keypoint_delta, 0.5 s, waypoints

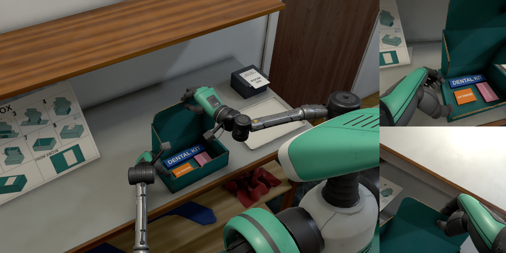R -19 840 963, -60 58 54, -33 -80 50, 0, tips 16 37 124, 20 53 125, 4 50 125, -13 49 122, -28 54 109. L -97 1021 842, 49 81 33, 60 -4 -80, 57, tips 16 -11 124, 21 -83 125, 4 -83 125, -13 -84 122, -27 -85 109. Base. Camera 1110, 0 70 71, 100 1 0

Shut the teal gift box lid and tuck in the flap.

R525583460474422538482416527t501516494i500492497m500495498r500496498l501497499 L502515499499502495494501503t480505498i500501500m500501500r500500500l500500500 B500500500
